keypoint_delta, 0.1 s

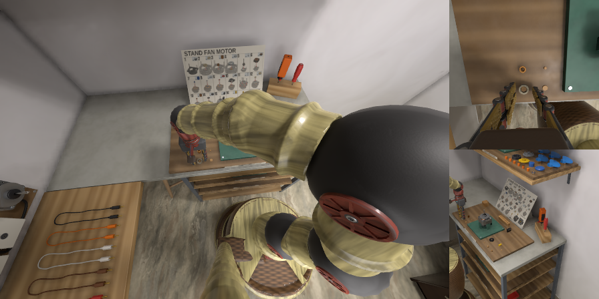R -116 625 290, 0 100 0, 99 0 12, 39. Camera 677, 0 88 47, 100 0 0

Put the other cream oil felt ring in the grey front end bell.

R500508500
